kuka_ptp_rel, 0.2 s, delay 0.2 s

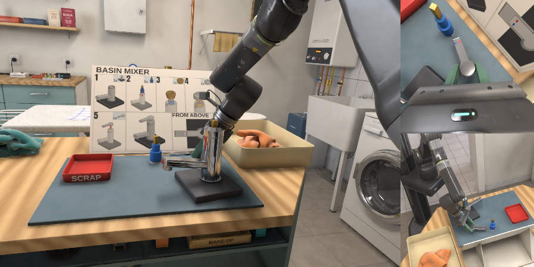R joints 31 52 73 37 39 109, 622 -295 47, 50 15 -85, 25 -97 -3, 39. Torso joints 469. Camera 199 318 330, 54 -79 -29, -81 -58 6

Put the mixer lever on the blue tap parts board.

PTP_REL {A1 0.04, A2 0.20, A3 -0.09, A4 0.09, A5 -0.05, A6 -0.15}
GRIP(59.5)
